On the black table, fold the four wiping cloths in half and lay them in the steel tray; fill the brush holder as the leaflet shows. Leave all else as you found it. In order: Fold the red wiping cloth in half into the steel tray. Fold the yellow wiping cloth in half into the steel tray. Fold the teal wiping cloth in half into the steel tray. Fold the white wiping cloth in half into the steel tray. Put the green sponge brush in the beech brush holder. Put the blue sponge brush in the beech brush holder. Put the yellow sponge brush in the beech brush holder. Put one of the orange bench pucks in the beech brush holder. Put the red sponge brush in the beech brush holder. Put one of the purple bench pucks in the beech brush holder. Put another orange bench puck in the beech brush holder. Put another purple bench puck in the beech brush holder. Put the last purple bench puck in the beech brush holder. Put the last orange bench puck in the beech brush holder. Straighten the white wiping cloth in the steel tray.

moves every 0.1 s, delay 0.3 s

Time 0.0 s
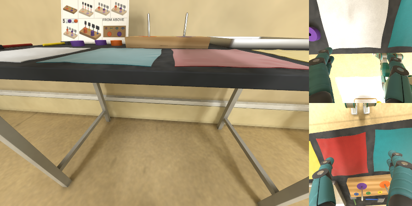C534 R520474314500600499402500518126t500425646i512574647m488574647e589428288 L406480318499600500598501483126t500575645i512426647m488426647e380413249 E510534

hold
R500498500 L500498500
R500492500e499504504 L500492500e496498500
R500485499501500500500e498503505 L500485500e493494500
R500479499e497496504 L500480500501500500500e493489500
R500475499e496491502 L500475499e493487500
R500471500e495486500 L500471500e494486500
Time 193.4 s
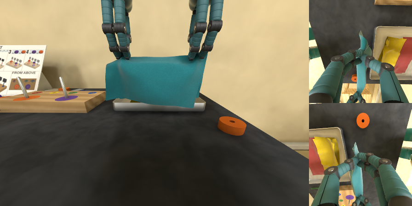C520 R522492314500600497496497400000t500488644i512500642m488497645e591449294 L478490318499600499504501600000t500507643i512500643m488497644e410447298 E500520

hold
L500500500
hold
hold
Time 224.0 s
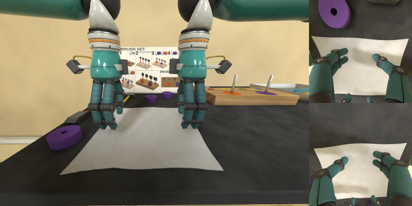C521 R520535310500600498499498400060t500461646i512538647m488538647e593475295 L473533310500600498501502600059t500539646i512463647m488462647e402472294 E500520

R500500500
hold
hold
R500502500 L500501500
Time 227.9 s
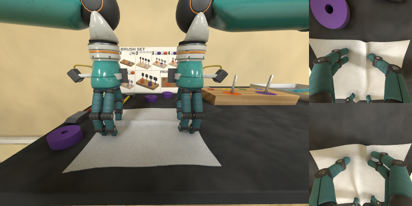C520 R519536310500600498502498400044t500467645i512532646m488524645e591475296 L472534309500600499499501600047t500528646i512464647m488463647e401471292 E500520

Rt500508499m500496500 L499504499
Rt500508498i500494499 Lt500494499
Rt500508498i500494499m500496499 Lt500494499
Rt500506499i500494499 Lt500494499
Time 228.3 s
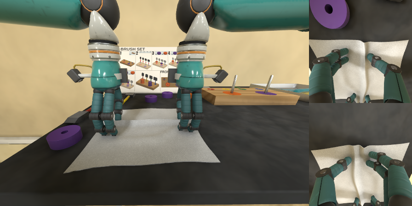C521 R520538310500600499500499400036t500470645i512527646m488520645e592478295 L473537310500600499500501600043t500524646i512464647m488463647e402474294 E500520

R501504501t500504500i500494500m500497500 Lt500494500
Rm500497500 Lt500495500
Rt500503500i500494500m500497500 Lt500495500
Ri500493500m500497500 L500505499t500494499
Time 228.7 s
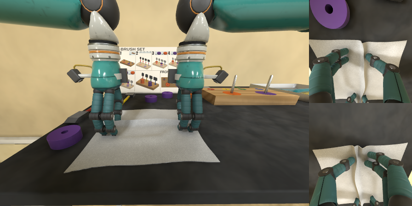C521 R521536308500600498501498400024t500479643i512524645m488516645e594475294 L474533308500600499499501600039t500520646i512464647m488464647e403471291 E500520

Rt500503500m500497500 Lt500493499
Ri500492500m500497500
Rt500502499i500492499 L499504499t500493499
R501504502t500502500i500491499m500497500
Rt500502500 Lt500494500m500499500
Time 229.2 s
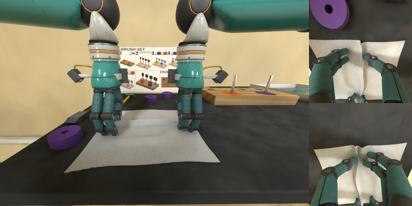C520 R519536309500600497502497400018t500483643i512523646m488512645e591475296 L472534309500600499499501600035t500516646i512464647m488464647e401471292 E500520

R501503502t500502500 Lt500495500m500499500
Rt500502500i500490499 L500505499t500495500
Rm500498500 L500505499t500494499
R501504503t500502499m500498499 Lt500493499
Ri500490498m500498499
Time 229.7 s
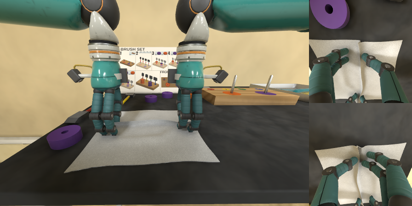C520 R519536309501600497502497400013t500485643i512521646m488509645e591475296 L472534309500600499499501600029t500510646i512464647m488464646e401471292 E500520

Rt500502500 L499504498t500493499
R501504503m500499500 Lt500497499m500501500
R501503503 Lt500495498i500504500m500504500
Ri500489498m500499500 L500505499t500492496i500507499m500507499
Rt500501500m500498500 Lt500491495i500508499m500508499
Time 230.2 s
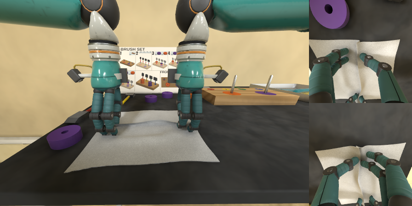C520 R519536309501600497502497400009t500488643i512521646m488507644e591475296 L472534309500600499499501600025t500506646i512464647m488464646e401471292 E500520

hold
R500504502t500502500i500493499m500498500 Lt500496499
Ri500493499 Lt500498500
Rm500498499
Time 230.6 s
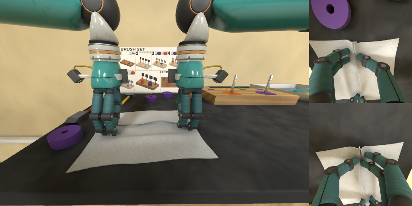C520 R519536309500600497502497400006t500488643i512516646m488506645e591475296 L472534308500600498499502600013t500498642i512468646m488468646e401472292 E500520

Rt500503499m500497499 L499504502t500499500i500506500m500505500
Ri500492498 Lt500499500
hold
Lt500499499i500506499m500505499
hold
Li500506499m500505499
Lt500499500
R501503502
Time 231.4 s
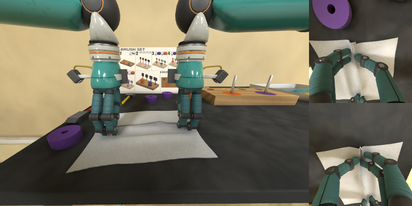C520 R519536309501600497502497400005t500489643i512515646m488506645e591475296 L472534308500600498499502600009t500495642i512468646m488470646e401472292 E500520

hold
R500504502m500497499
Lm500502500
hold
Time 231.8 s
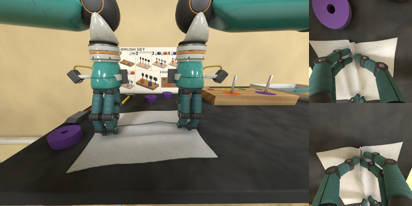C520 R519536309501600498502498400004t500489643i512513645m488506645e591475296 L472534308500600498499502600007t500495641i512468646m488473645e401472292 E500520

hold
R501504501 Li500508500
L499504502
hold
Lt500499500
hold
Lm500501500
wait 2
Rt500504499i500495499m500496499 Lt500498499i500509499m500502500
Rt500508496i500491497m500492497 Lt500494497i500513498m500506499
R500503502t500509496 L499503503i500514498
Ri500491497m500492497 Lm500506499
Lt500497498
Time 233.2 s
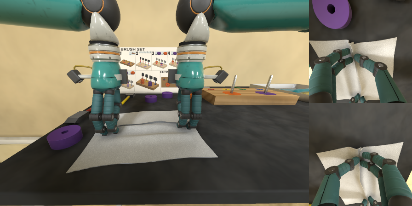C520 R519536309500600498502498400002t500490643i512511645m488506645e592475296 L472534308500600497499503600004t500493641i512468646m488475645e401472292 E500520

R501503501t500507497i500492497m500492497 Li500510498
Lm500506499
hold
hold
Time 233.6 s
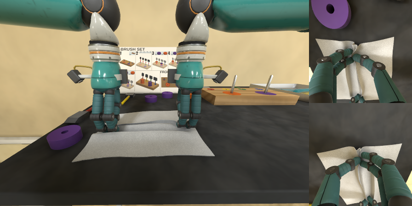C520 R519536309500600498502498400000t500492642i512509645m488504645e591475296 L472534308500600498499502600000t500491640i512475645m488478645e401472292 E500520

Rt500513494i500488495m500488494 Lt500491494i500513497m500510497
R501502501t500516492i500485494m500485493 L499502502t500488492i500516496m500513496
Rt500517491i500485493 Lt500488491
Rm500485492 Li500516495
Ri500486493m500485492 Lm500514495
Lm500514496
Rt500516491 L500502501
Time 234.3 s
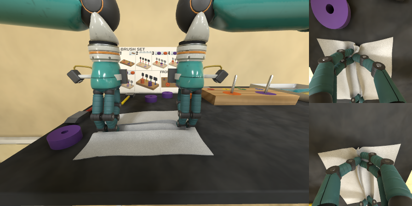C520 R519536309500600498502498400000t500493642i512507645m488503645e591475296 L472534308500600498499502600000t500490640i512476645m488478645e401472292 E500520

Lm500513496
hold
L500501501
R501501500 L500499501
R500498500 L500497501
R500496500t500516491 L500495501
R500494500i500489495m500485493 L500493500
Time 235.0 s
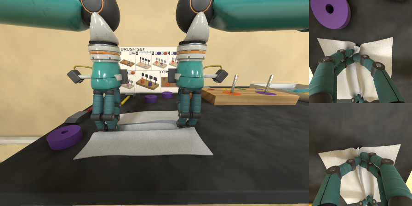C520 R519535309500600498502498400000t500493642i512507644m488503644e592475296 L472534308500600498499502600000t500491640i512478645m488479645e401472292 E500520

R499492500t500514492 L501491500
R499490500 L501491500
R500489500t500512494i500492497 L500490500
R500489500i500491496m500491495 L500489500
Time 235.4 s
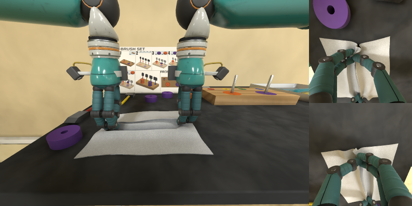C521 R520537310501600498500498400000t500496641i512500641m488502644e592477295 L473535310500600498500502600000t500490640i512478645m488479645e402473294 E500520

R500488500t500491506i500506505m500506505 L500488500
R500492500t500494505i500503504m500508504 L500492500
R500497500t500496505 L500497500
Rt500499501i500499500m500502500
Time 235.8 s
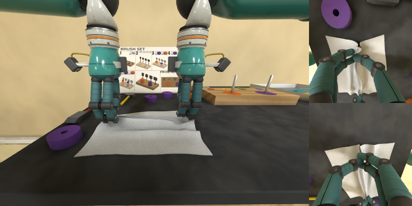C521 R519532310500600498500498400000t500499640i512501642m488496642e592474295 L473530310500600499500501600000t500491640i512479645m488479645e402471294 E500520

Rt500506496i500493496m500495497
Rt500498500i500498499m500501500
Rt500495502i500501501m500504502
R500501500t500489503i500508502m500511503
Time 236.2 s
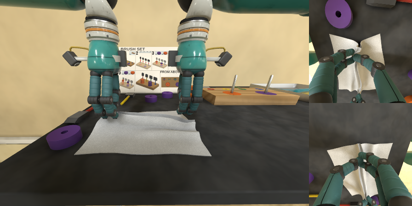C521 R520530310500600498500498400000t500499642i512502645m488498644e592473295 L473528310500600499500501600000t500490640i512478645m488479645e402470294 E500520

R500502500t500477503i500520502m500521503
R500504500t500471503i500527502m500527503
R500505500t500472502i500525501m500529502
R500505500m500520500
R500504500t500493500i500507499m500511499
R499504500
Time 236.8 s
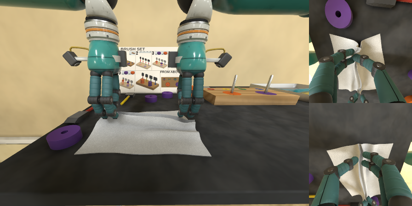C521 R520531310501600498500498400018t500481645i512517647m488514647e592474295 L473528310500600499500501600000t500490640i512478645m488479645e402470294 E500520

R499505500
R500505500t500501500
R500505500m500499500
R500505500
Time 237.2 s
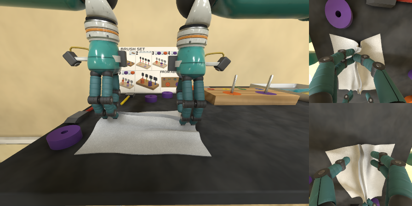C521 R519532310500600498500498400050t500466645i512532647m488532647e592475295 L473528310500600498500502600000t500491640i512479645m488479645e402470294 E500520

R500504500
R500504500
R500505500
R500505500
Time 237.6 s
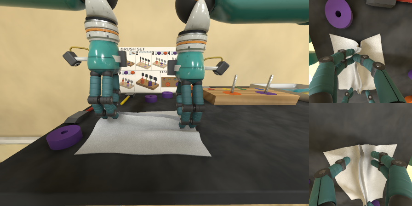C521 R519535310500600498500498400049t500466645i512532647m488532647e592476295 L473528310500600498500502600000t500490640i512479645m488479645e402470294 E500520

R500504500
R500503500
R500503500
hold
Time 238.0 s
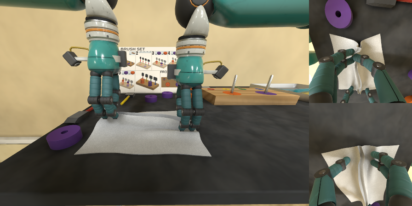C521 R519537310501600498500498400049t500466645i512532647m488532647e592477295 L473528310500600498500502600000t500491640i512479645m488479645e402470294 E500520

hold
hold
hold
R500502500
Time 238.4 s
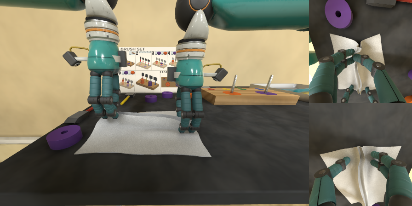C521 R519538310501600498500498400049t500466645i512532647m488532647e592478295 L473528310500600498500502600000t500491640i512479645m488479645e402470294 E500520

R500503500
R500504500
R500504500i500499500
Rt500501501
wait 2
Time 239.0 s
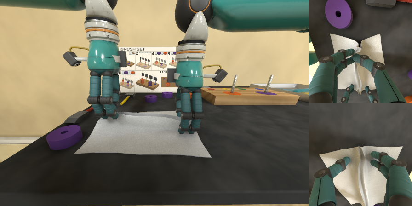C521 R519538310500600498500498400049t500467645i512532646m488532647e592478295 L473528310500600499500501600000t500490640i512478645m488479645e402470294 E500520

hold
R500503499
Ri500498500m500499500
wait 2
Rt500506500i500495500m500495500
hold
Ri500495500m500495500
Rt500500499i500495500m500495500
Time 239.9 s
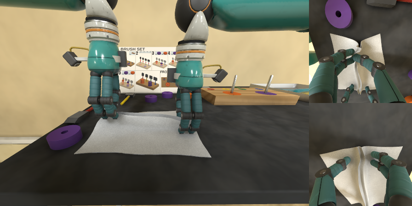C521 R521535308501600499501499400048t500467646i512532647m488532647e593475294 L474525308500600498499502600000t500490640i512479645m488479645e403467291 E500520

Ri500495500m500495500
Ri500495500m500495500
Ri500495500m500495500
Rt500500501i500495500m500495500
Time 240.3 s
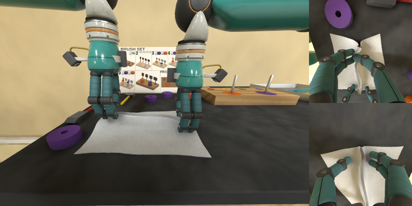C521 R519538310500600499500499400043t500468646i512529647m488527647e592478295 L473528310500600498500502600000t500491640i512479645m488480645e402470294 E500520

Ri500495500m500494500
Ri500494500
Rm500494500
Ri500494500m500494500
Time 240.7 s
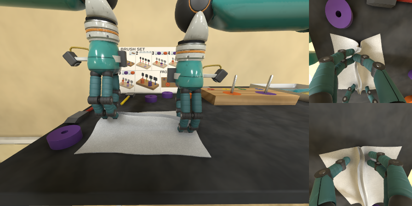C520 R518535309501600498502498400041t500466646i512526647m488523647e591475296 L472525309500600499499501600000t500491640i512479645m488479645e401467292 E500520

R500503501t500500499i500499499m500494499
Rm500494499
Rm500494499
Ri500499500m500495500
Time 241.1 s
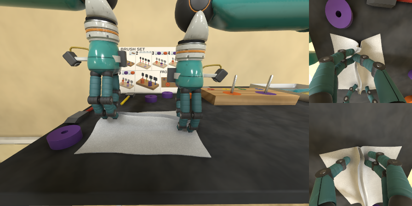C520 R518535309501600498502498400037t500466646i512525647m488516647e591475296 L472525309500600499499501600000t500490640i512478645m488479645e401467292 E500520

Ri500499500m500496500
Rm500496500
R500503500m500495500
hold
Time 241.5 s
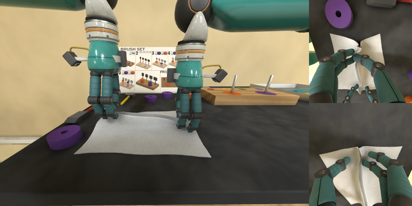C521 R521535308501600498501498400034t500467645i512526647m488509646e593475294 L474525308500600499499501600000t500491640i512479645m488479645e403467291 E500520

Rm500495500
Rm500499500
Rt500504500i500497500m500497499
Rt500508499i500495499m500495497
Rt500509499i500493499m500493497
Rt500509498i500493498
Rt500507499i500493499m500495499
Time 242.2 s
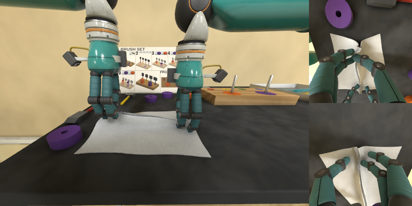C520 R518535309500600498502498400033t500466645i512525647m488507647e591475296 L472525309500600499499501600000t500490640i512478645m488479645e401467292 E500520

Rt500505499i500492498
Rt500504500i500493499m500497500
Rt500504499m500497499
R500503500t500504500i500495500m500497500
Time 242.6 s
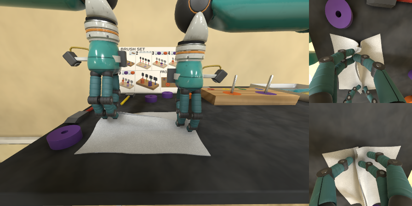C521 R520535308501600498501498400021t500474644i512522646m488500644e593475294 L474525308500600498499502600000t500491640i512479645m488480645e403467291 E500520

Rt500504500m500496500
Rt500504500i500497500
R500504499t500505499i500496499m500496498
Rt500506499m500496498
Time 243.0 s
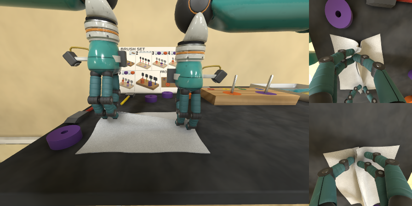C521 R519539310500600498500498400014t500476644i512516645m488498644e592478295 L473528310500600498500502600000t500491640i512479645m488479645e402470294 E500520

hold
Ri500498500
hold
hold
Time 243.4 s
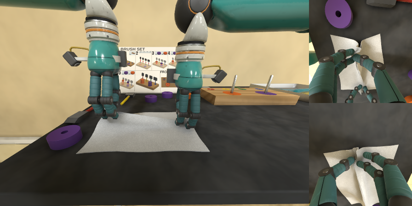C520 R520536309500600499501499400011t500477644i512513645m488496645e592475294 L474525308500600499499501600000t500490640i512479645m488479645e403467292 E500520

Rt500509498i500496499m500494498
R500503498t500512496i500494498m500493496
R501502498t500512496i500494498m500492496
Rt500512496i500495498
hold
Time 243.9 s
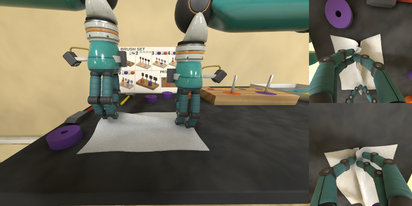C521 R519538310500600499500499400008t500479644i512511644m488496645e592478295 L473528310500600498500502600000t500491640i512479645m488479645e402470294 E500520

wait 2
Rt500511496i500496499m500491495
Rt500518492i500491496m500486491
Rt500519492m500485491
R501502500i500491496
hold
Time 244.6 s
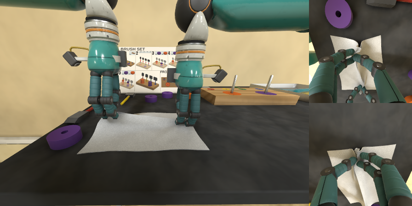C521 R519538310500600498500498400002t500482643i512506643m488496645e592478295 L473528310500600499500501600000t500491640i512479645m488479645e402470294 E500520

Rt500518492i500493497
Ri500493497
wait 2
R500501499
R500499499
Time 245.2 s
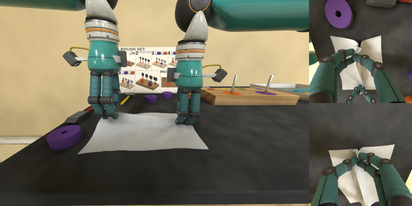C521 R520535308500600498501498400000t500485643i512503642m488497645e593475294 L475525308500600499499501600000t500490640i512479645m488479645e403467291 E500520

R500498500
R499496500
R499494500
R500492500i500493497
R500491500
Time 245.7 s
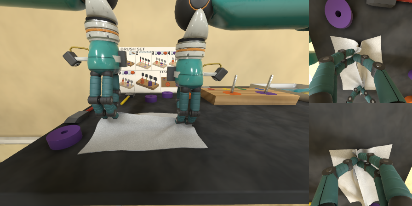C521 R519537310500600498500498400000t500485643i512502642m488497645e592478295 L473528310500600498500502600000t500491640i512479645m488479645e402470294 E500520

R499490500
R499489500t500518492 L500499500
R500488500 L500496500
R500486500 L500492500
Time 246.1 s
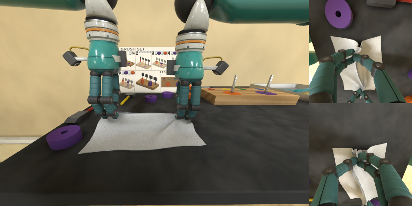C521 R519533310500600498500498400000t500485643i512502642m488497645e591475295 L473528310500600499500501600000t500491640i512479645m488479645e402470294 E500520

R500484500t500518491i500493496 L500489500
R500483500 L500485500
R500482500 L500482500
R501480500 L500480500
